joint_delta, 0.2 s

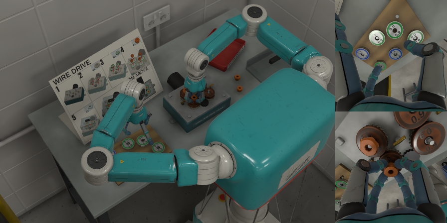R joints 96 26 -76 102 -85 86 93, 363 9 121, 0 1 -100, -100 -4 0, 22, tips 0 -18 123, 17 0 123, 0 17 123, -18 0 123. L joints 74 74 -60 122 -83 92 -30, 388 276 142, 0 0 -100, -9 -100 0, 60, tips 0 37 124, 93 0 111, 0 -36 123, -92 0 112. Torso joints 402. Base. Camera -376 769 1453, 46 -38 -80, -66 -75 -1

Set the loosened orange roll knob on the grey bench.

R492498509500494509207484t500520488i472500482m500473483r529500481 L500500500500500500500501i503500497m500500500r496500496
